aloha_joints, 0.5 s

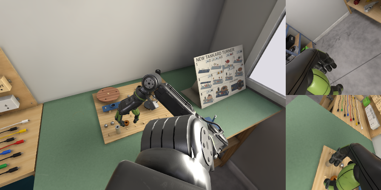R joints -31 36 56 124 81 -93 -40, 246 -437 96, -1 -1 -100, 85 53 -1, 38, tips 15 20 124, 23 73 125, 6 74 125, -10 41 66, -21 39 59. L joints -47 58 93 132 68 -109 41, 221 533 284, 1 1 -100, -71 -71 -1, 41, tips 15 -19 124, 21 -75 125, 4 -75 125, -13 -75 121, -28 -76 109. Torso joints 466. Base. Head -70 40. Camera 48 -80 594, 26 -72 -64, -94 -34 0
[-0.827, 1.021, 1.617, 2.297, 1.183, -1.900, 0.714, 0.42, 0.015, -0.019, 0.124, 0.021, -0.075, 0.125, 0.004, -0.075, 0.125, -0.013, -0.075, 0.121, -0.028, -0.076, 0.109, -0.545, 0.630, 0.985, 2.163, 1.408, -1.619, -0.696, 0.40, 0.015, 0.020, 0.124, 0.023, 0.073, 0.125, 0.006, 0.074, 0.125, -0.010, 0.041, 0.066, -0.021, 0.039, 0.059, 0.466, 0.000, 0.000, 0.000, -1.220, 0.698]

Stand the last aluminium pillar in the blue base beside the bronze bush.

[-0.827, 1.020, 1.618, 2.298, 1.184, -1.901, 0.714, 0.42, 0.015, -0.019, 0.124, 0.021, -0.075, 0.125, 0.004, -0.075, 0.125, -0.012, -0.075, 0.121, -0.028, -0.077, 0.109, -0.411, 0.734, 0.745, 2.073, 1.350, -1.524, -0.664, 0.40, 0.015, 0.020, 0.124, 0.023, 0.073, 0.125, 0.007, 0.074, 0.125, -0.010, 0.040, 0.065, -0.021, 0.039, 0.060, 0.465, 0.000, 0.000, 0.000, -1.219, 0.698]
